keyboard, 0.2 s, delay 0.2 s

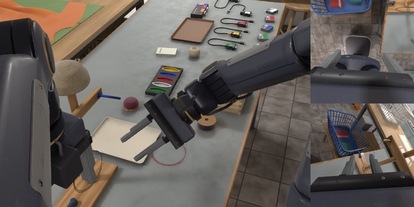R -68 496 493, -82 52 -25, -56 -61 56, 37. L -143 373 264, 0 100 0, 47 0 89, 110. Camera 721, -3 61 79, 100 5 0

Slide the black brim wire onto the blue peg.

R> a11 r1 s2 k6 e10 j4 x4
